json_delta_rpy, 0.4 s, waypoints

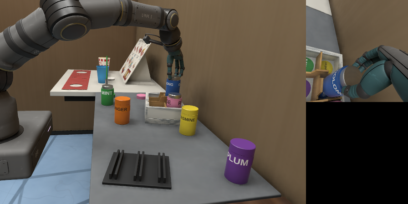R 607 166 155, 0 -1 -100, 76 66 -1, 38, tips 13 13 105, 18 63 106, 3 64 105. Base. Camera 333 -606 293, 24 93 -29, 97 -23 7

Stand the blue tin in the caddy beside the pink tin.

{"arm": {"position": {"x": -0.3, "y": 0.1, "z": -52.4}, "thumb": {"thumb_x": 0.0, "thumb_y": -1.2, "thumb_z": 0.0}, "index": {"index_x": -0.2, "index_y": 1.0, "index_z": 0.0}, "middle": {"middle_x": 0.2, "middle_y": 1.0, "middle_z": 0.0}}, "base": {"forward": 0.0, "left": -0.2, "turn_left": 0.0}}
